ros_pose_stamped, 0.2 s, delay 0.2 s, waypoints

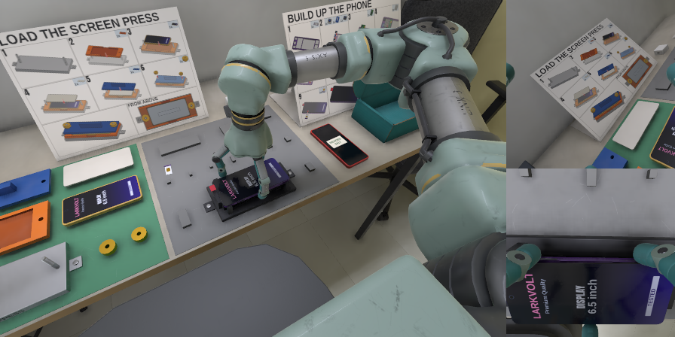R 423 -192 848, 0 0 -100, -49 -87 0, 101, tips 0 -59 147, 48 24 147, -55 31 146. L 503 277 1047, 75 -66 -6, -66 -75 -1, 142, tips 0 82 147, 71 -41 147, -71 -41 147. Base. Head -27 49. Camera 94 -34 1286, 58 -30 -76, -45 -89 0
right_pose: {position: {x: 0.4230, y: -0.1919, z: 0.8482}, orientation: {x: -0.968, y: 0.252, z: 0.001, w: 0.001}}
right_gripper: {position: 0.1007}
right_thumb: {thumb_x: 0.0000, thumb_y: -0.0586, thumb_z: 0.1467}
right_index: {index_x: 0.0478, index_y: 0.0239, index_z: 0.1470}
right_middle: {middle_x: -0.0548, middle_y: 0.0310, middle_z: 0.1465}
left_pose: {position: {x: 0.5030, y: 0.2767, z: 1.0465}, orientation: {x: 0.680, y: -0.261, z: 0.642, w: 0.240}}
left_gripper: {position: 0.1421}
left_thumb: {thumb_x: 0.0000, thumb_y: 0.0820, thumb_z: 0.1466}
left_index: {index_x: 0.0711, index_y: -0.0410, index_z: 0.1465}
left_middle: {middle_x: -0.0711, middle_y: -0.0410, middle_z: 0.1465}
base: {forward: 0.0000, left: 0.0000, turn_left: 0.000}
head: {pan: -0.471, tilt: 0.855}

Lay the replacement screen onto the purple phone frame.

right_pose: {position: {x: 0.4230, y: -0.1917, z: 0.8482}, orientation: {x: -0.967, y: 0.254, z: 0.001, w: 0.001}}
right_thumb: {thumb_x: 0.0000, thumb_y: -0.0601, thumb_z: 0.1467}
right_index: {index_x: 0.0485, index_y: 0.0244, index_z: 0.1470}
right_middle: {middle_x: -0.0521, middle_y: 0.0291, middle_z: 0.1465}
left_pose: {position: {x: 0.5033, y: 0.2770, z: 1.0463}, orientation: {x: 0.680, y: -0.261, z: 0.642, w: 0.240}}
base: {forward: 0.0002, left: 0.0002, turn_left: 0.000}
head: {pan: -0.463, tilt: 0.849}
